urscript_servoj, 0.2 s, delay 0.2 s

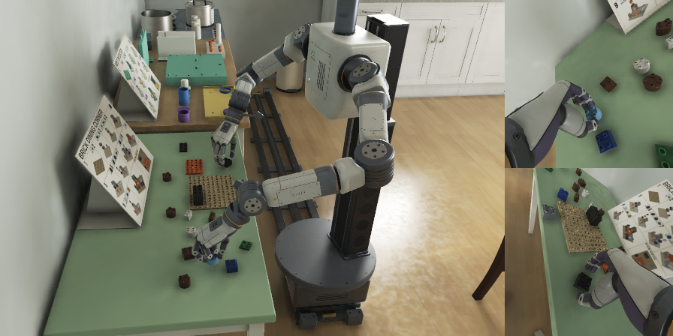R joints 37 42 -65 121 31 -65 33, 439 -69 30, 0 0 -100, 78 63 0, 52, tips 15 13 125, 24 81 126, 6 81 125, -10 41 66, -22 39 60. L joints 56 65 -70 78 74 -40 6, 617 451 50, 0 1 -100, -99 14 0, 24, tips 15 -25 124, 23 -65 125, 6 -64 125, -10 -43 56, -22 -42 51. Torso joints 650. Base. Camera 807 1355 918, -27 -80 -53, -95 30 3
servoj([0.6406, 0.7255, -1.1375, 2.1172, 0.5399, -1.1319, 0.5766]) # right
rq_move(116) # right
set_thumb([0.015, 0.013, 0.125]) # right
set_index([0.024, 0.081, 0.126]) # right
set_middle([0.006, 0.081, 0.125]) # right
set_ring([-0.010, 0.041, 0.066]) # right
set_little([-0.022, 0.039, 0.060]) # right
servoj([0.9752, 1.1269, -1.2184, 1.3563, 1.2938, -0.6906, 0.1123]) # left
rq_move(191) # left
set_thumb([0.015, -0.025, 0.124]) # left
set_index([0.023, -0.065, 0.125]) # left
set_middle([0.006, -0.064, 0.125]) # left
set_ring([-0.010, -0.043, 0.056]) # left
set_little([-0.022, -0.042, 0.051]) # left
set_torso([0.650])
set_base([0.000, 0.000, 0.0000])

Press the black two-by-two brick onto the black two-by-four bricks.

servoj([0.6289, 0.7248, -1.1432, 2.1046, 0.5264, -1.1133, 0.5744]) # right
rq_move(115) # right
set_middle([0.006, 0.081, 0.126]) # right
set_ring([-0.010, 0.041, 0.067]) # right
servoj([1.0149, 1.0819, -1.2317, 1.4928, 1.3982, -0.7545, -0.1172]) # left
rq_move(230) # left
set_thumb([0.016, -0.049, 0.117]) # left
set_index([0.022, -0.054, 0.121]) # left
set_middle([0.006, -0.052, 0.120]) # left
set_ring([-0.011, -0.043, 0.055]) # left
set_little([-0.021, -0.041, 0.051]) # left
set_torso([0.649])
set_base([0.000, 0.000, -0.0004])
